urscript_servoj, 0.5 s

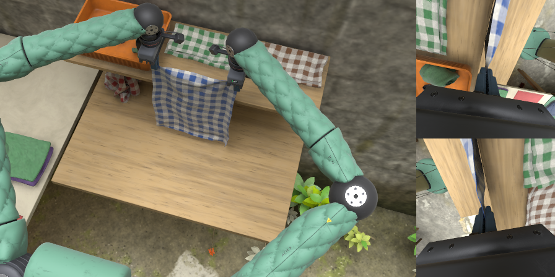R joints 114 39 -95 92 108 -99 -37, 814 -177 454, 0 0 -100, 100 1 0, 2. L joints 119 31 -102 89 115 -94 -33, 813 94 465, -1 0 -100, -100 -1 1, 2. Torso joints 652. Base. Camera -19 -317 1705, 45 12 -89, 28 -96 1
servoj([1.9918, 0.6720, -1.6660, 1.5985, 1.8917, -1.7241, -0.6419]) # right
rq_move(250) # right
servoj([2.0801, 0.5411, -1.7775, 1.5530, 2.0016, -1.6406, -0.5800]) # left
rq_move(249) # left
set_torso([0.652])
set_base([0.000, 0.000, 0.0000])

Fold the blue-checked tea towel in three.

rq_move(243) # right
rq_move(253) # left
set_base([0.000, 0.000, 0.0003])
